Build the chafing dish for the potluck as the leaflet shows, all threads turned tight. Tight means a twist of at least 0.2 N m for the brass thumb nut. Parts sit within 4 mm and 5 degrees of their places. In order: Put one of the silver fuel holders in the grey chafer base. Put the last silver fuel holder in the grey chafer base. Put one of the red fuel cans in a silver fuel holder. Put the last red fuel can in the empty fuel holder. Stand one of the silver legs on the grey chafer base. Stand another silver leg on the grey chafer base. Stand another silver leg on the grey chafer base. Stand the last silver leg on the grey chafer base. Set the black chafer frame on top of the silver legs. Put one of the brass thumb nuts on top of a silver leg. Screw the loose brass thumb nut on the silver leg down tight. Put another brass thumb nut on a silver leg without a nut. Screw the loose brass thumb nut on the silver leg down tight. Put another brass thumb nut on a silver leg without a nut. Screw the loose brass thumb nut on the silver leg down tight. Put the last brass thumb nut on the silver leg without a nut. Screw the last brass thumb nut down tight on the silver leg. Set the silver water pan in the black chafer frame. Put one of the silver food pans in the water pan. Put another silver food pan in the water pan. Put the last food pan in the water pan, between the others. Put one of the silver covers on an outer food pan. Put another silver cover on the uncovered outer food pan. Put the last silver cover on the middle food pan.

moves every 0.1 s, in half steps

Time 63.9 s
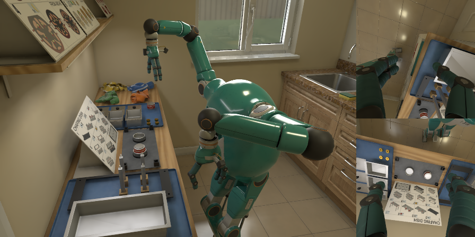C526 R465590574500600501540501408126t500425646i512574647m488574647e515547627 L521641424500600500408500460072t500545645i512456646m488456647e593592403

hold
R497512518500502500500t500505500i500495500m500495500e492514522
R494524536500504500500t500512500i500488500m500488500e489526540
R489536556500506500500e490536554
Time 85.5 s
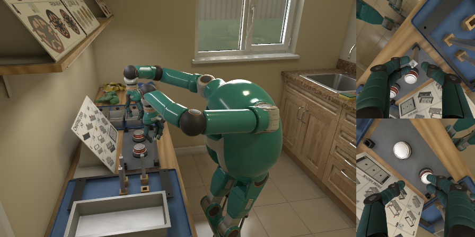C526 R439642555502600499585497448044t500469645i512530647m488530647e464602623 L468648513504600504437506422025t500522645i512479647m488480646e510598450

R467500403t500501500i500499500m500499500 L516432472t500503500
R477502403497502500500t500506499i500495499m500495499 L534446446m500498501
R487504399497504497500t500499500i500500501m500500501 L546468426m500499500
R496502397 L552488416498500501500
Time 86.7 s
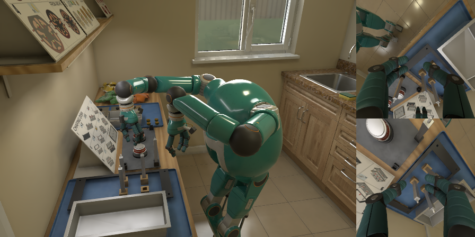C526 R447643494507600494581491442038t500472646i512527646m488527646e459602568 L498637464501600503437503422031t500525645i512476647m488476647e549594410

R542504453499502498500 L556510413
R535502461 L554510412497500500500
R527500470 L553510413
R519500479 L552510416497500500500
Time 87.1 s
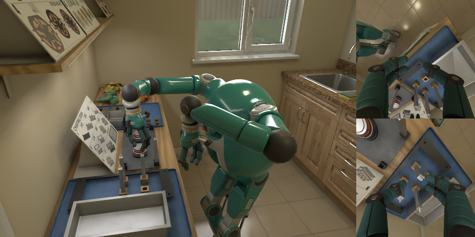C526 R455643485507600494581490442038t500472646i512527646m488527646e461602561 L510640445500600502437502422031t500525645i512476647m488476647e571594403

R510502490 L547508425
L542508435
L534506444
L529506453497500500500
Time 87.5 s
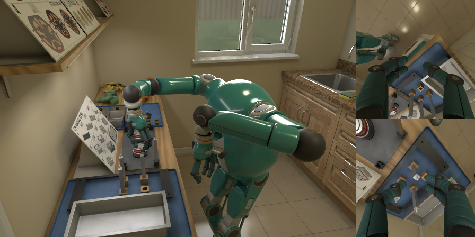C526 R456644484508600494581490442038t500472646i512527646m488527646e462602560 L519641430500600501437501422031t500525645i512476647m488476647e589592402

L522504464
L515504475
L507502486
hold
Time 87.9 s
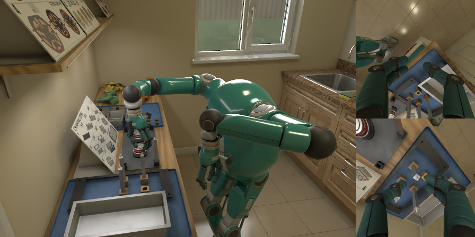C526 R456644484508600494581490442038t500472646i512527646m488527646e462602560 L523642424500600500437500422031t500525645i512476647m488476647e594591403

hold
hold
R502518496
R503538495500498500500
R502548496
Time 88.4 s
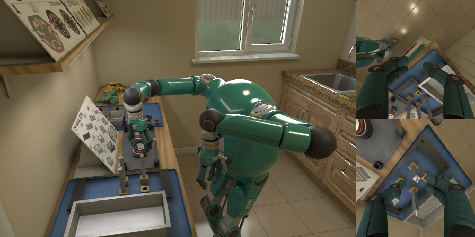C526 R457648483508600494581490442038t500472646i512527646m488527646e462604560 L523642424500600500437500422031t500525645i512476647m488476647e594591403

R500544497 L500500500
R502538499
R502528499
R500514500
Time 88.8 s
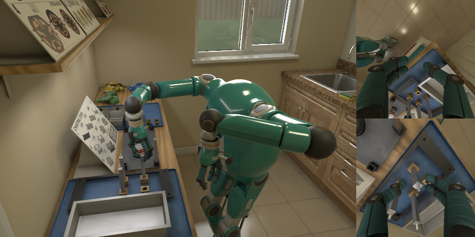C526 R457656483508600494581490443038t500472646i512527646m488527646e461608560 L523642424500600500437500422031t500525645i512476647m488476647e594591403

hold
hold
hold
Rt500508500i500492500m500492500
Rt500512500i500489500m500489500
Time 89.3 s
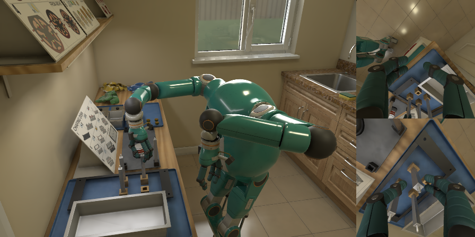C526 R457656483508600494581490443032t500475646i512524646m488524646e461609560 L523642424500600500437500422031t500525645i512476647m488476647e594591403

Rt500512500i500489500m500489500
Rt500505500i500496500m500496500
Rt500504498i500497499m500497499
Rt500503500i500497500m500498500
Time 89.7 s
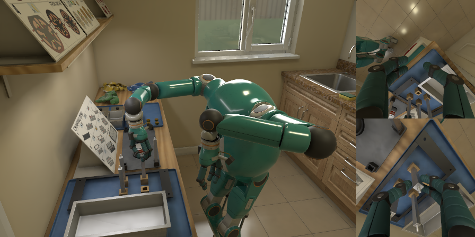C526 R457656483508600494581490443015t500484645i512516646m488517646e461609560 L523642424500600500437500422031t500525645i512476647m488476647e594591403

Ri500496500m500496500
Rt500502501m500497501
Rt500501500i500500499m500501500
Rt500505498i500498499m500498499
R500502500t500509496i500495498m500495498
Rt500510495i500492497m500493497
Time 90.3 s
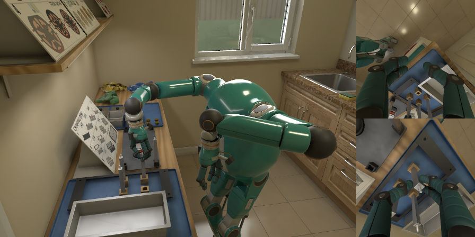C526 R457656483508600494581490443011t500487645i512515646m488515646e461609560 L523642424500600500437500422031t500525645i512476647m488476647e594591403

R500492500t500508496
R500474500t500508497i500492498m500493498
R500452500m500493498
R501434502
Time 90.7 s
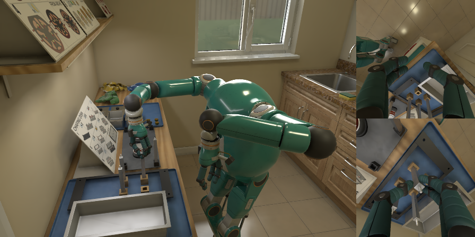C526 R457651483508600494581490443009t500487645i512514646m488514646e461606560 L523642424500600500437500422031t500525645i512476647m488476647e594591403

R501428523t500509496
R497436557
R496456586e479474582
R496474602e480476599
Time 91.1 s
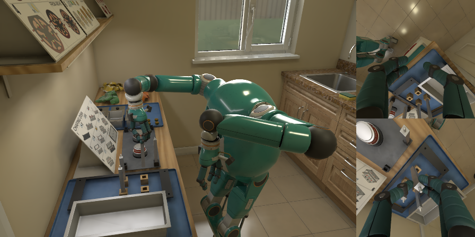C526 R456638494507600494581490442009t500487645i512514646m488514646e459599570 L523642424500600500437501422031t500525645i512476647m488476647e594591403

R497486606e485486605
R497490606
R497490606
R495488605
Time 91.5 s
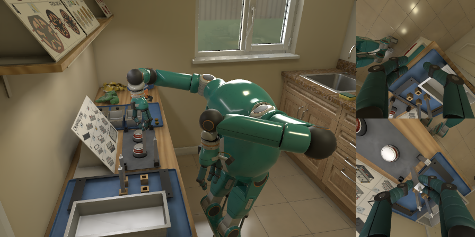C526 R455635517507600493581490443009t500487645i512514646m488514646e457597593 L523642424500600500437500422031t500525645i512476647m488476647e594591403

R497492606
R497494606
R497496606
R495498605
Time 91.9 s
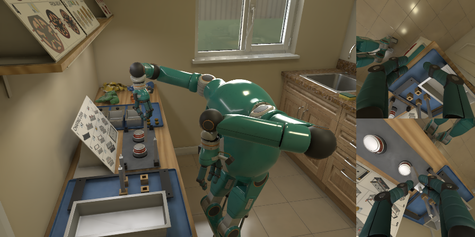C526 R455634540508599493581490443009t500487645i512514646m488514646e461596615 L523642424500600500437500422031t500525645i512476647m488476647e594591403

R495498605
R497500606
R497504606
R497506606
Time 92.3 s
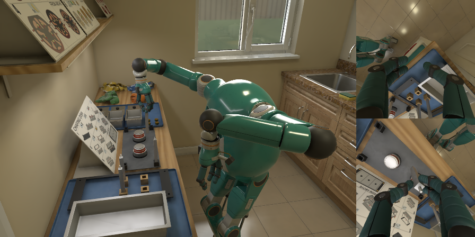C526 R454634563508599493581490442009t500487645i512514646m488514646e472595636 L523642424500600500437500422031t500525645i512476647m488476647e594591403

R495506605t500509497i500492497
R495508605
R495510605
R497510603
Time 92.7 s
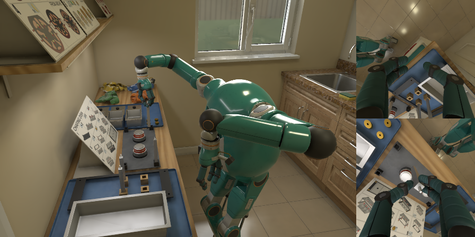C526 R453636586508599494581490443009t500487645i512514646m488514646e489590651 L523642424500600500437500422031t500525645i512476647m488476647e594591403

R496508596
R496508586500502500500
R496516571
R498526551
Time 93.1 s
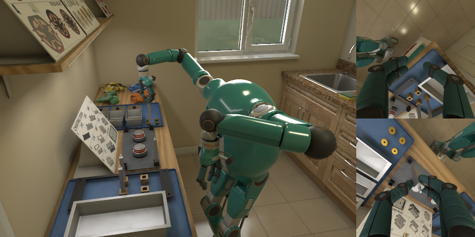C526 R452639605508599493581489442009t500487645i512514646m488514646e504584658 L523642424500600500437500422031t500525645i512476647m488476647e594591403

R498532533
R498532517
R499522506
hold
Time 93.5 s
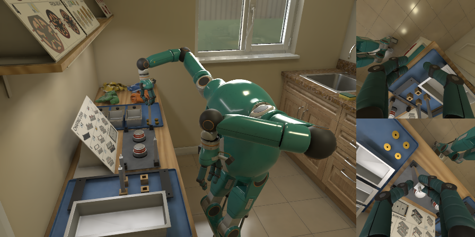C526 R452645610508599493581489442009t500487645i512514646m488514646e507582658 L523642424500600500437500422031t500525645i512476647m488476647e594591403

R502500499501500502500
hold
hold
R500502500
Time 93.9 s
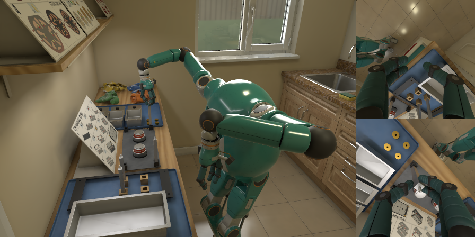C526 R452645610508600494581490442009t500487645i512514646m488514646e507582658 L523642424500600500437500422031t500525645i512476647m488476647e594591403

R500506500
R501508502
R503508500
R503508500
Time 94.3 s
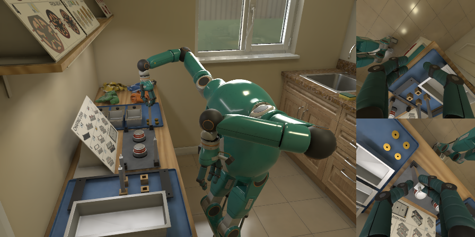C526 R452647610508600494581490442009t500487645i512514646m488514646e507582658 L523642424500600500437500422031t500525645i512476647m488476647e594591403

R503508500
R501508502
R500508500
R500506500
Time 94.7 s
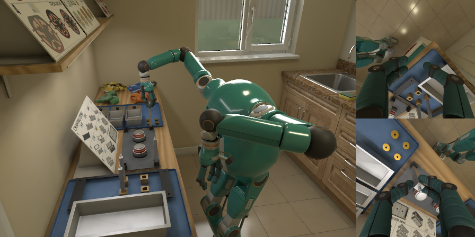C526 R452649610508600494581490442009t500487645i512514646m488514646e507582658 L523642424500600500437500422031t500525645i512476647m488476647e594591403

R502506499
R500508500
R500508500
R500508500
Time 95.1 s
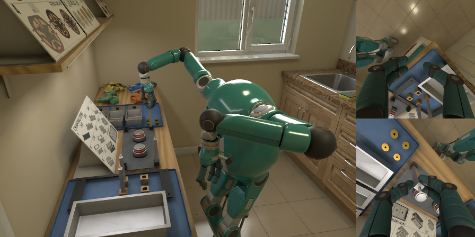C526 R452650610508599494581490442009t500487645i512514646m488514646e507582658 L523642424500600500437500422031t500525645i512476647m488476647e594591403

R500510500
R498510501499500498500
R498510501
R497510500
